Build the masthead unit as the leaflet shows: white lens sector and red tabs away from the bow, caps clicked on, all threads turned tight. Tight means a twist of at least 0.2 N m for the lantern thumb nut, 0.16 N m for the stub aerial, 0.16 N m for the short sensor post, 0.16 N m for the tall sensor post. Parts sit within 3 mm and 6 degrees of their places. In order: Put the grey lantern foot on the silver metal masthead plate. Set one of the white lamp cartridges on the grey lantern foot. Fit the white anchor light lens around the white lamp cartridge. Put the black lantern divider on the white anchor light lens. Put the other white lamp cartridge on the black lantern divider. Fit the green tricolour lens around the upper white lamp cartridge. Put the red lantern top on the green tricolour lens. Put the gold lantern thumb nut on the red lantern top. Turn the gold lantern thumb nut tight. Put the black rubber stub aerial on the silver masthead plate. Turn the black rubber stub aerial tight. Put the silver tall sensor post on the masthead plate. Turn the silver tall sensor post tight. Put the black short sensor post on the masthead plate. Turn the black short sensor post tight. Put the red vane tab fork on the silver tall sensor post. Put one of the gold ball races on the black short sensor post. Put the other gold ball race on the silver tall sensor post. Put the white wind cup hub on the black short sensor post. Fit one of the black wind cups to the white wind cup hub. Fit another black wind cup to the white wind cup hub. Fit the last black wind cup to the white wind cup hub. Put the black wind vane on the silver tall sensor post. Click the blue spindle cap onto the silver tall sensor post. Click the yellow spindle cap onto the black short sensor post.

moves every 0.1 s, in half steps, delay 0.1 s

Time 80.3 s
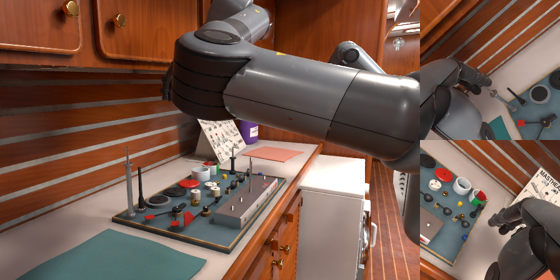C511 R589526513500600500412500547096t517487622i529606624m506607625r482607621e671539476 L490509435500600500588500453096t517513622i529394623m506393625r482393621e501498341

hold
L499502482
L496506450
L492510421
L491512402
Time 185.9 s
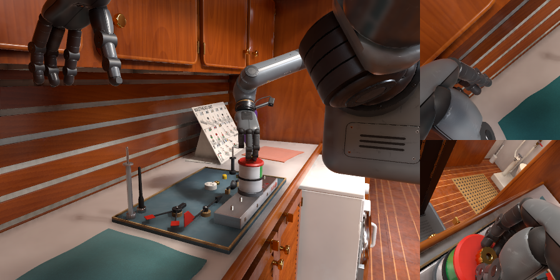C511 R533556471500600501482501402020t517529623i525566625m506566624r487541558e613473506 L455498361500600500586500450096t517513622i529394623m506393625r482393621e538454282

R497500500499432499500t501499500i500502500m500502500
R493500502500388497500t501499500m500502500
R493502502500376497500t500499500m500501500e390512515
R497500500499376499500
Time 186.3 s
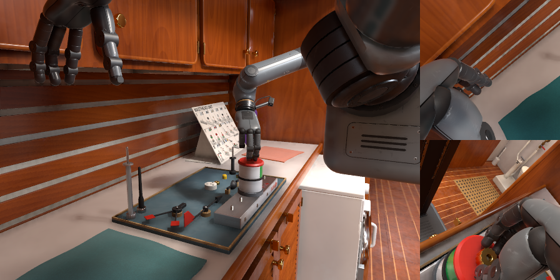C511 R533556472500600501507501400024t518527623i525567625m506568624r487540559e606473507 L456498361499600500586501450096t517513622i529394623m506393625r482393621e539454282

R501498499501378499500e404510498
R501500499501378499500
R499500499501376499500t500499500r500500501e423504488
R499500499501376499500
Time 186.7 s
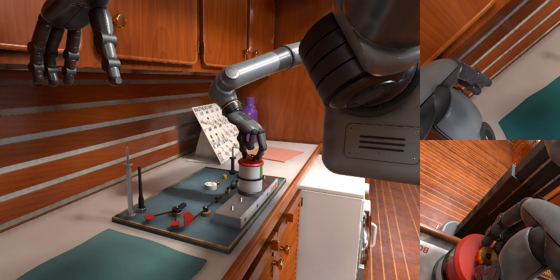C511 R533556471499600500583501444025t517527623i525568625m506568624r487540559e587475507 L456498360499600500586501450096t517513622i529394623m506393625r482393621e538454282

R497498500503376497500t500501500i500497500m500498500r500500507
R499498499503376497500t500504500i500498500e466498490
R500498497501394499500t501514497i499493498m500494498r500500503
R501498499501476501500t502524492i499488496m500489496r500500498
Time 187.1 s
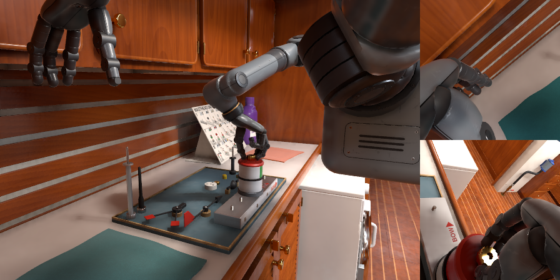C511 R532556471500600500596500529023t517528623i525567625m506567624r487540565e577476505 L455498361500600500586500450096t517513622i529394623m506393625r482393621e538454282

R500500500501566501500t501516495i499491497m500493497
R500500503500612500500t501514496m500494498r500500497e517500505
R501500501500620500500t501512496i499492498r500500497
R503500500500620500500t501511497i499493499m500495499
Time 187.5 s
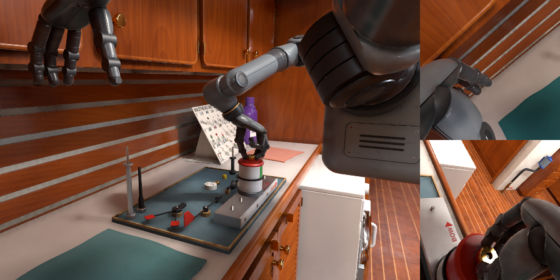C511 R532556471500600500600500505017t517531623i525566624m506565624r487540563e578476506 L455498361500600500586500450096t517513622i529394623m506393625r482393621e538453282

R503500500499622501500t501509498i500494499m500496499r500500497e565496512
R501500499499620501500t501508498i500495499m500497499
R501500499500620503500t501506498i500497499m500498499r500501497e589486504
R501500499500620503500t501504499i500498499m500499500
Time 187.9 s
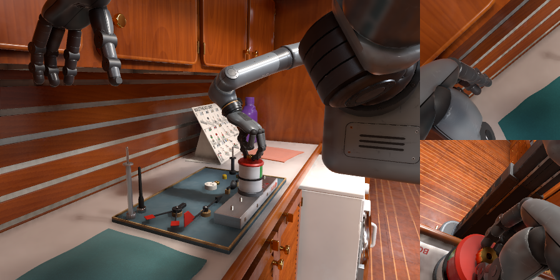C511 R533556472500600501566500425018t517530623i525565624m506564624r487540559e591475508 L455498361500600500586500450096t517513622i529394623m506393625r482393621e538454282

R501500499499620501500t500503500i500499500m500500501r500501500
R501500499499620501500t500501500i500499500m500499500r500500501
R500500497499606501500t500501500i500500501m500500499r500499501
R499500499499526501500t501499500i500501500m500501499
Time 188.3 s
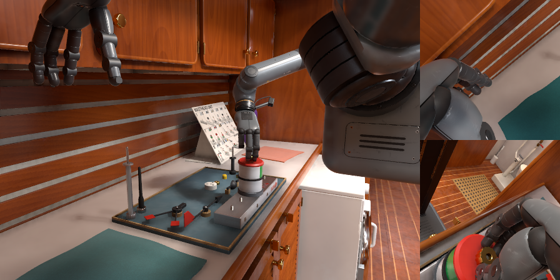C511 R533556471501600501483501401020t516529623i525566625m506565625r487541558e613473506 L455498361500600500586500450096t517513622i529394623m506393625r482393621e538453282

R500500500500438500500t501499500i500502500m500502500e444500513
R496502502501396499500m500502500
R493500502501388499500
R497500500500388497500e400512508
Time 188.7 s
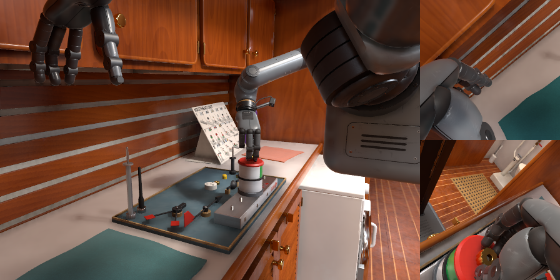C511 R533556471500600501504501400024t517527624i525568625m506567624r487540558e608473507 L456498361499600500586501450096t517513622i529394623m506393625r482393621e539453282

R501500499500386497500
R500500500501386499500e412508494
R499500499501388499500t500499499r500500501
R496500499501386499500e435502488
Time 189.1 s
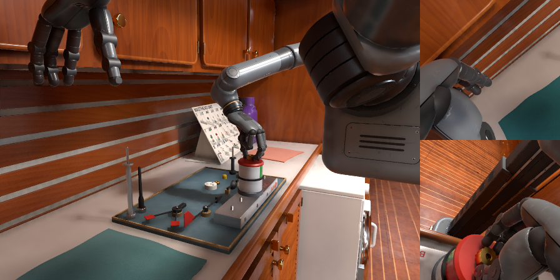C511 R533556471500600500575500434024t517527623i525568625m506567624r487540558e589475508 L456498361499600500586501450096t517513622i529394623m506393625r482393621e539454282

R497500500501388499500
R499498499501388499500t500499500r500500502
R501498499501394499500e474498492
R500498500503432500500
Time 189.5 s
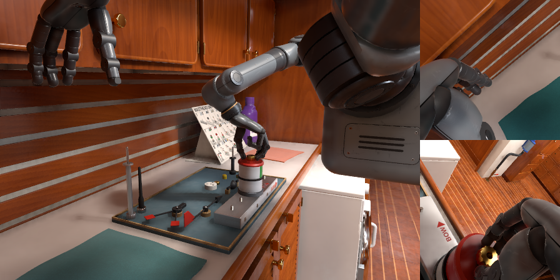C511 R532556471500600499600500510025t517526623i525569625m506568624r487540560e578476506 L455498361500600500586500450096t517513622i529394623m506393625r482393621e538454282

R500498500503474500500t500499501m500501501r500500503
Rr500500504
Rr500500504
R499500501500498500500t500502500i500497500m500497500r500500503
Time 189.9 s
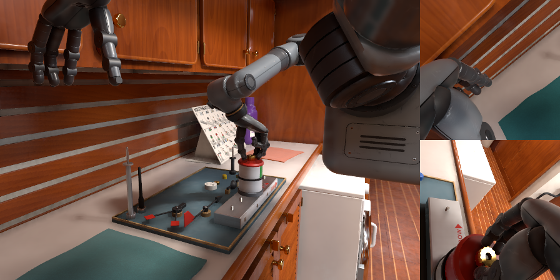C511 R532556471500600500592500540027t517525623i525568625m506568625r487540563e576475505 L455498361500600500586500450096t517513622i529394623m506393625r482393621e538454282

R500500500500478500500t500504499i500497499m500498499
R500500500500468500500t501514497i499492498m500493498r500500499
R499500499500518500500t502523493i499488497m500490496r500500497
R500500500500582500500t502523492i499487496m500489496e506500503
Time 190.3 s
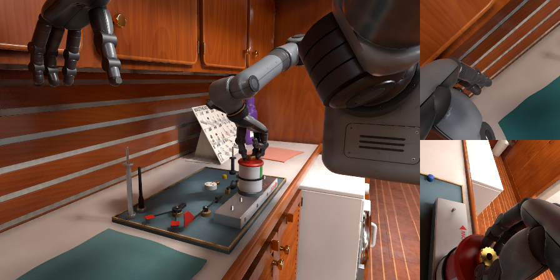C511 R532556471500600500586500551020t517529623i525566624m506566624r487540566e576476505 L455498361500600500586500450096t517513622i529394623m506393625r482393621e538454282

R500500500500614500500r500500497
R501500501499620501500t502517495i499489497m500492497r500500497e536498509
R503500500500620503500t501513496i499491498m500494498
R501500499500620503500t501510497i499493498m500495498r500500497
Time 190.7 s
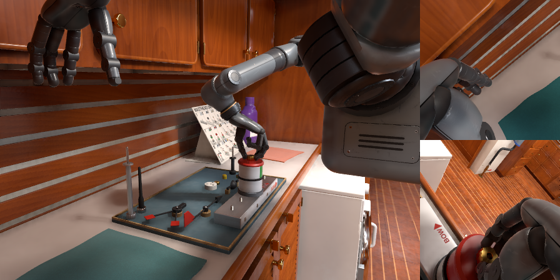C511 R532556472500600500598500481017t517531623i525566624m506565624r487540562e580476506 L455498361500600500586500450096t517513622i529394623m506393625r482393621e538454282

R501500499499620501500t501507498i500495498m500497499e574492509
R501500499499620501500t500504499i500496499m500498500r500501497
R500500497499618501500t500504499m500499500
R500500497499620501500i500497500r500501499
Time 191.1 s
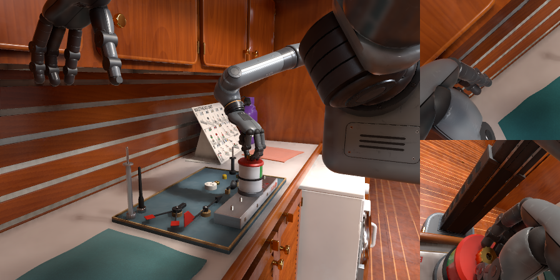C511 R533556472500600501547501412019t517530623i525566624m506565624r487540559e596474508 L456498361500600500586500450096t517513622i529394623m506393625r482393621e538454282

R501500499500622503500t500502500i500499500r500500501
R501500499500604503500t501501500i500501500m500501500r500499501
R501500499499520501500t501500500i500502500m500502500r500499501e517492494
R500502500499430499500t501499500i500502500m500502500
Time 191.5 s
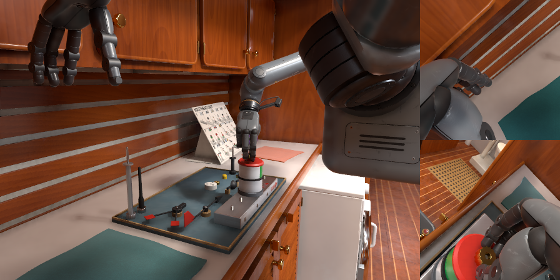C511 R533556472500600501464501407021t516528623i525566625m506565624r487541558e618472505 L456498361500600500586500450096t517513622i529394623m506393625r482393621e538454282

R494502500500386497500
R492502500500378497500i500500499m500501500e390512515
R497500500500376500500
R501500499501378499500i500499500e404510498
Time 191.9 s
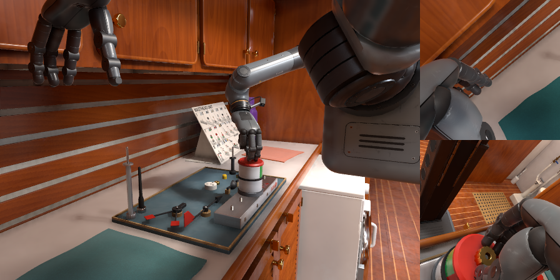C511 R532556472500600500529500404024t518527623i525568624m506567624r487540559e601474508 L455498361500600500586500450096t517513622i529394623m506393625r482393621e539453282

R501500499501376499500t500500499
R499500501501376499500e423504488
R497500500501378499500
R497500500503376497500t499498501i500498500m500498500r500500508
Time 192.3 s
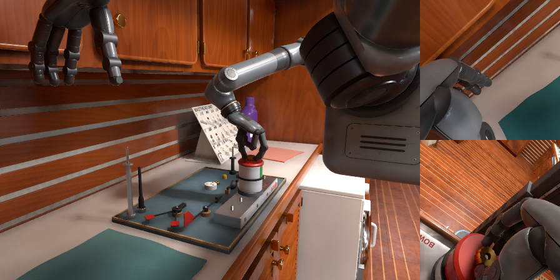C511 R532556471499600499593500463024t517527623i525567624m506567624r487540559e583476507 L456498361499600500586501450096t517513622i529394623m506393625r482393621e539454282

R499498499503378500500t500505499i500496499m500497499e469496490
R499498499503394500500t502521494i499489497m500490496r500501504
R500498500503478500500t504532487i499483494m500485493r500500497
R499500501501566499500t502525491i499486496m500488496r500500497
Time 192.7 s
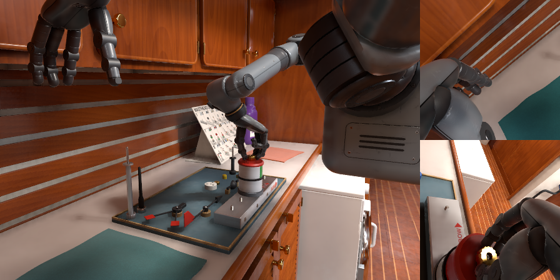C511 R532556471500600500589500545019t517530622i525566624m506565623r487540566e576475505 L455498360500600500586500450096t517513622i529394623m506393625r482393621e538454282

R500500503500610500500t502522492i499487496m500489496r500500497e517500505
R501500501499620501500t501515496i499491498m500492498r500500497
R503500500500620503500t502514496
R501500499499622501500t502513497i499492498m500493498r500500497e565496512
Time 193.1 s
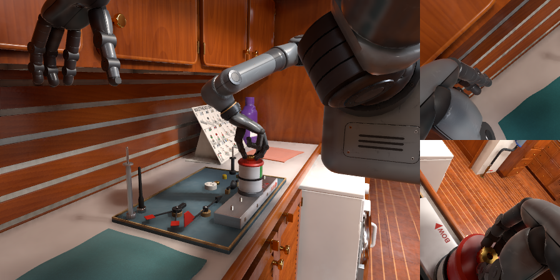C511 R532556472500600500598500482018t516531622i525565624m506565624r487540561e580476506 L455498361500600500586500450096t517513622i529394623m506393625r482393621e538453282

R501502499499622501500t502511497i500494498m500494498r500501497
R500500497499620501500t501507498i500496499m500497499
R500500497499620501500t501505499i500498499m500498499e596486497
R500502497499618501500t500503500i500498500m500499500r500501499
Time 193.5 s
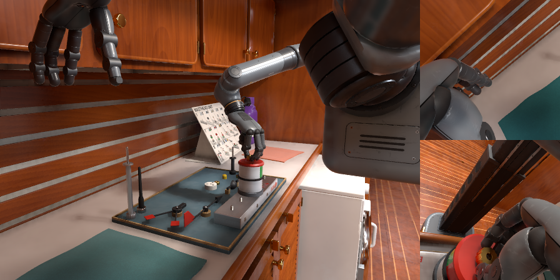C511 R533556472500600501546501411019t517529623i525565624m506565624r487541558e596475508 L456498361500600500586500450096t517513622i529394623m506393625r482393621e538454282

R500500497501620501500t500502500i500499500r500500501
R499500499499604501500t500501500i500501500m500501500
R500500500499520501500t500500499r500499501
R499502501500432500500t501499500i500502500m500502500e437500515
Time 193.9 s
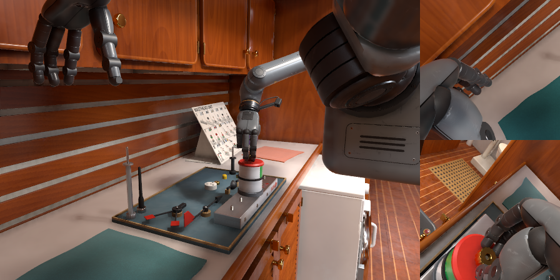C511 R533556471501600501465501406021t516528623i525566625m506565624r487541558e617472505 L456498361500600500586500450096t517513622i529394623m506393625r482393621e538454282

R496502502499388499500t500499500i500501500
R493500502499378499500t500499500
R496500499500376497500
R499498499501378499500e402512499
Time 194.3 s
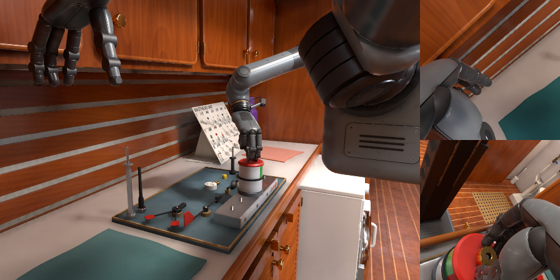C511 R532556472500600500529500404024t517527623i525568624m506567624r487541558e601474508 L455498361500600500586500450096t517513622i529394623m506393625r482393621e539454282

R501498499501376499500
R500500500501376499500e422502487
R497500500501378499500
R497498500501378499500t500502500i500498500m500498500r500499509
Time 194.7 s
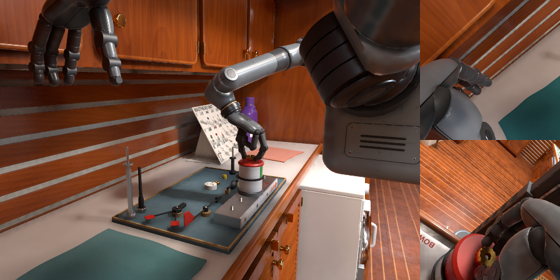C511 R532556471500600499593500463024t517527623i525568624m506567624r487541558e583476507 L456498361499600500586501450096t517513622i529394623m506393625r482393621e539454282

R499498499503376500500t501506499i500497499m500497499r500500508e470498491
R500498500503392500500t502517496i499492498m500493498r500501504
R500498500503476500500t503525491i499487496m500488495r500500497
R499500501501566499500t502519493i499490497m500491496r500500497e500500500
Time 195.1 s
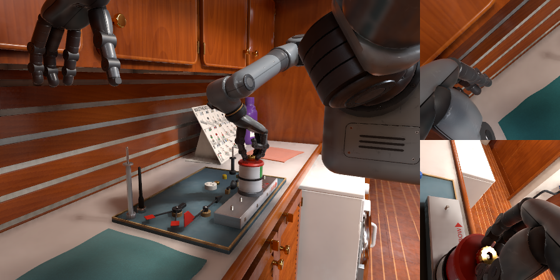C511 R532556471500600499589500545019t517531623i525566624m506565624r487541565e577476505 L455498361500600500586500450096t517513622i529394623m506393625r482393621e538454282

R500500503500612500500t501516495i499491498m500492497r500500497
R501500501500620500500t500510497i499493498m500495498r500500497
R501500501499620501500r500500497e550496511
R503500500500622503500i499494499r500500497
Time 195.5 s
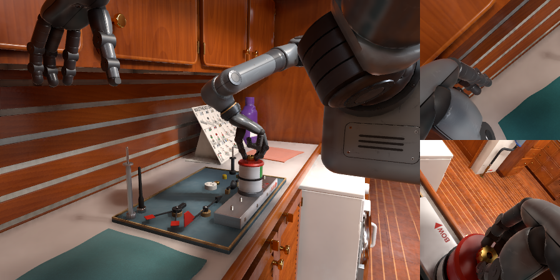C511 R532556472500600501598500482017t517532622i525566624m506565624r487541561e580476506 L455498361500600500586500450096t517513622i529394623m506393625r482393621e538454282

R501500499500622503500t501509498m500495499r500501497
R501500499499622501500t501509498e591492505
R501500499499620501500t501508498i500495499m500496499r500501499
R501500499499618501500t501506499i500497499m500498499
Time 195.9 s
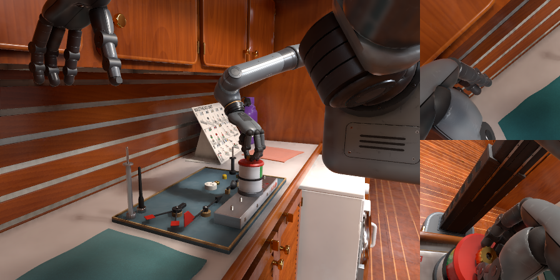C511 R533556472500600501546501411018t517530623i525565624m506564624r487541557e596475508 L456498361500600500586500450096t517513622i529394623m506393625r482393621e538454282

R500500497499618501500t500502500i500499500m500499500
R499500499499604501500t500500499i500501500m500501500r500499500
R499500499499526501500t500499500i500502500e521492492
R497500500500440500500t500499500i500502500m500502500
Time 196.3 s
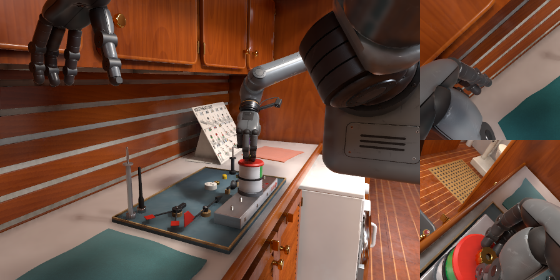C511 R533556471500600500465501406020t517529623i525566625m506565624r487541557e618472505 L456498361500600500586500450096t517513622i529394623m506393625r482393621e538454282

R494502500501396499500m500502500
R493502502500388497500
R497500500500388497500e400510508
R501498499500388497500t500500499r500500501
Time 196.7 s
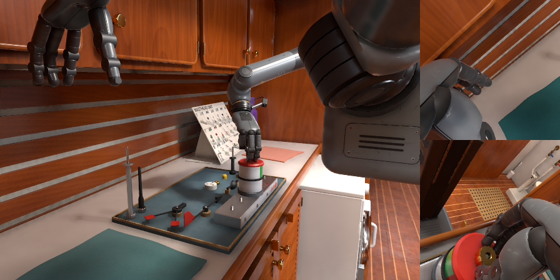C511 R532556472500600501523501403024t517527623i525568625m506567624r487541557e603474508 L455498361500600500586500450096t517513622i529394623m506393625r482393621e539454282

R501498499501388499500
R499498499501388499500t500499500r500500502e426504491
R497500500501386499500
R497500500501386499500
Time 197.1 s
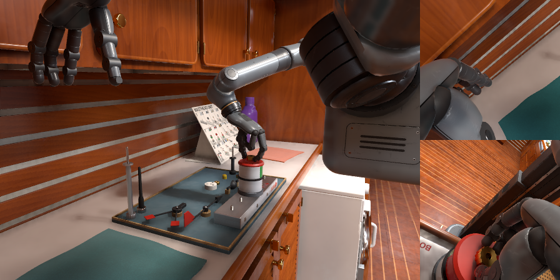C511 R532556471500600500587501450025t517527623i525568625m506568624r487541558e585476507 L456498361499600500586501450096t517513622i529394623m506393625r482393621e538454282

R499500499501388499500r500500502e459500489
R501498499501396499500
R501498499501434499500r500500502
R500500500501474499500t500499500r500500502
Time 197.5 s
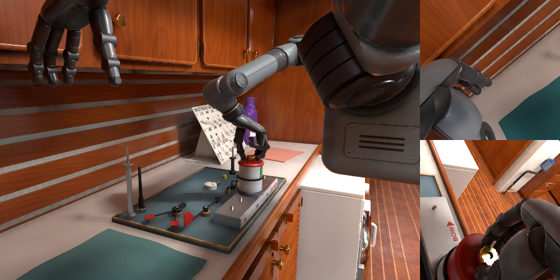C511 R532556471500600500596500527025t517526623i525568625m506568624r487541561e577476505 L455498361500600500586500450096t517513622i529394623m506393625r482393621e538454282

R499500501
Rr500500502
R500500500500496500500t500502500i500497500m500498500r500500505
R501498499500474500500t501504500r500500504
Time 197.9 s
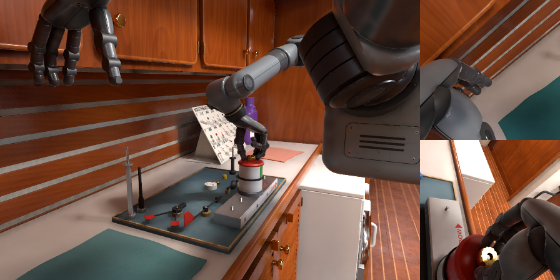C511 R532556472500600500592500538026t517526623i525568625m506568624r487541563e576476505 L455498361500600500586500450096t517513622i529394623m506393625r482393621e538454282

R503498497500464500500t502515496i499492498m500493497r500500501
R501498499499516501500t503526491i499487496m500488495r500500497
R501500501499580501500e507498501
R501500501500614500500t501517495i499490497m500493498r500500497
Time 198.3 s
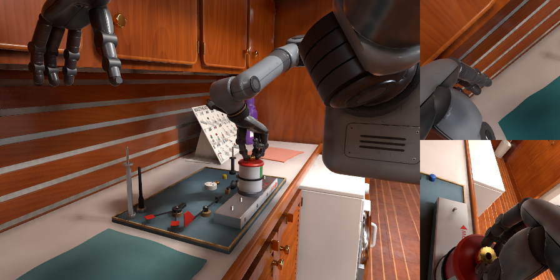C511 R532556471500600500590500544018t518531622i525565624m506564623r487541565e576476505 L456498361500600500586501450096t517513622i529394623m506393625r482393621e538454282

R501498501500622500500t501513497i499492498m500494499r500500497
R503498500499622501500t501512497i499493498m500495499e550496511
R503500500499620501500t501509498i500494499m500496499r500500497
R503500500500620500500t501506498i500496499m500498499
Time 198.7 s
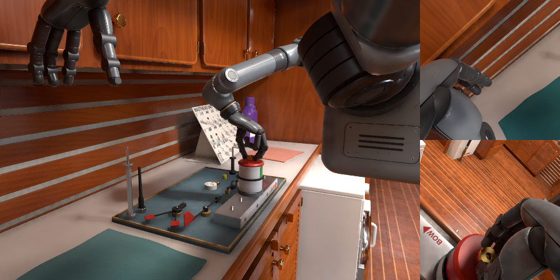C511 R532556472500600500592500460018t517531623i525565624m506564624r487541561e583476507 L455498361500600500586500450096t517513622i529394623m506393625r482393621e538453282

R501500499500620500500t500504499i500497499m500499500r500501497e589488504
R501500499499620501500t500502499i500498499m500500501
R501500499500620503500t500501500i500499500m500500501r500501499
R501500499500620503500t500501500i500499500m500500499r500500501
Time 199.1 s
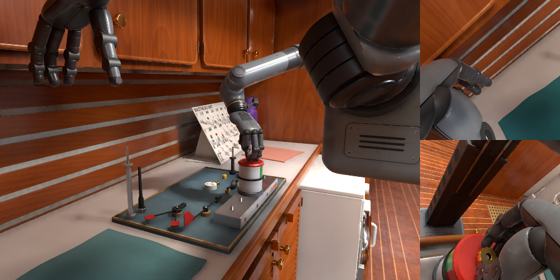C511 R533556472500600500526500403019t517529623i525566624m506565624r487541558e602474508 L455498361500600500586500450096t517513622i529394623m506393625r482393621e538454282

R501500499499604501500t501500500i500500501m500500499r500499501
R500500500499520501500t501500500i500501500m500501499r500499501
R499500499500430500500t501499500i500502500m500502500e435504516
R494502500500386497500
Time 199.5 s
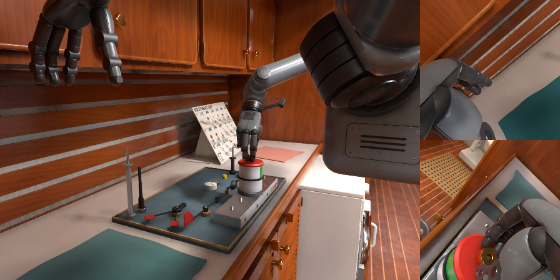C511 R533556471500600500467500405022t517528623i525566625m506566624r487541559e617473505 L456498361499600500586501450096t517513622i529394623m506393625r482393621e538454282

R493502502500378497500e387508515
R497500500501376499500
R500498500501378499500t500499500r500500502
R501498499501378499500e412508492
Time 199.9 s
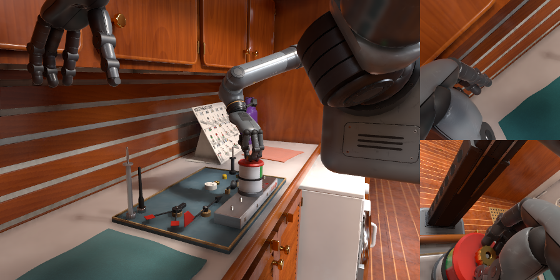C511 R532556472500600500550500413024t517527623i525568625m506567624r487541559e596474508 L455498361500600500586500450096t517513622i529394623m506393625r482393621e539453282

R500500500501376499500r500500502
R497500500501376499500m500501500r500500503
R496500499501378499500i500497500m500498501r500500506e451500487
R499498499503376500500t500504499i500497499m500499500
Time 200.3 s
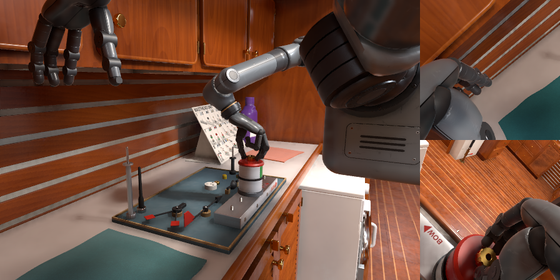C511 R533556471499600499599500484025t517526623i525568625m506568624r487541562e581477507 L455498361500600500586500450096t517513622i529394623m506393625r482393621e538454282

R501496499503392500500t501514497i499492498m500494498r500500501
R501498499503476500500t502523493i499489497m500490496r500500497
R501500501503566500500t502522493i499488497e499498499
R500502503500612500500m500492497r500500497
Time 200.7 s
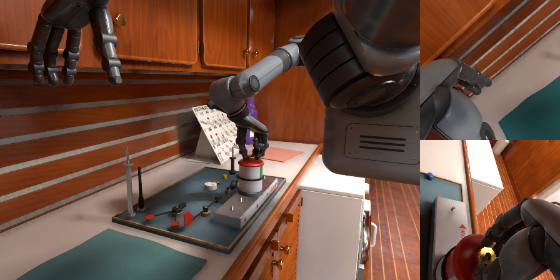C511 R532556471499600500590501543019t518530623i525565624m506564623r487541565e577477506 L456498360500600500586501450096t517513622i529394623m506393625r482393621e538454282

R501500501500622500500t502518494i499490497m500494498r500500497
R503500500499622501500t502514496i499492498m500495499e550496511
R503502500499620501500t501511497i500494498m500496499r500500497
R503500500499618501500t501508498i500495499m500498500
